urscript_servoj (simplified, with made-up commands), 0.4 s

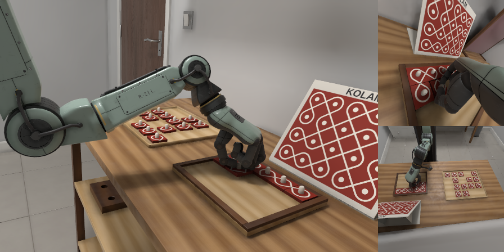R joints 18 9 105 -25 -84 38, 567 -240 20, 2 -3 -100, 49 -87 4, 0, tips 22 43 128, 25 69 130, 8 54 75, -13 52 68. Torso joints 583. Base. Camera 13 -619 340, 66 68 -31, 73 -68 7
servoj([0.3207, 0.1545, 1.8320, -0.4425, -1.4580, 0.6689])
rq_move(255)
set_thumb([0.022, 0.043, 0.128])
set_index([0.025, 0.069, 0.130])
set_middle([0.008, 0.054, 0.075])
set_ring([-0.013, 0.052, 0.068])
set_torso([0.583])
set_base([0.000, 0.000, 0.0000])

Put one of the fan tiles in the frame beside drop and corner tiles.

servoj([0.3128, 0.1581, 1.8163, -0.4465, -1.4493, 0.6804])
set_thumb([0.023, 0.047, 0.126])
set_index([0.025, 0.064, 0.128])
set_base([0.000, 0.000, 0.0001])
